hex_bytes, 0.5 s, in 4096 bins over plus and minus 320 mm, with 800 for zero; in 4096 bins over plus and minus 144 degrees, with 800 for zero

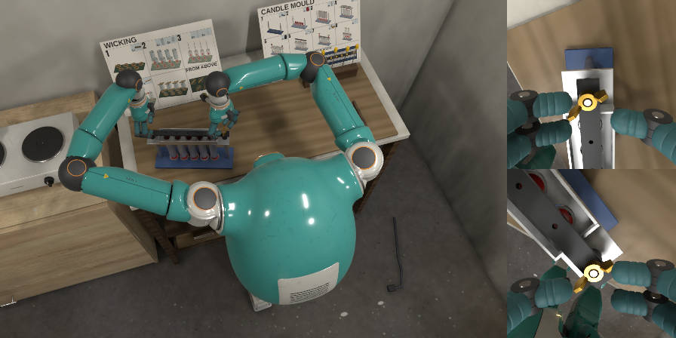R -120 1124 751, -1 100 0, 61 1 79, 26, tips 0 -22 129, 12 22 130, -12 21 130. L -369 1120 761, 0 100 1, 12 -1 99, 26, tips 0 22 130, 12 -21 131, -12 -21 131. Base. Camera 2193, -2 88 47, 100 2 0

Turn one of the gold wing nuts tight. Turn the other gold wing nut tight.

7F980A8058007FE4B6CA080080080080080080080080080080F7F87FD7FE8074A8CB0800800800800800800800800800800800800
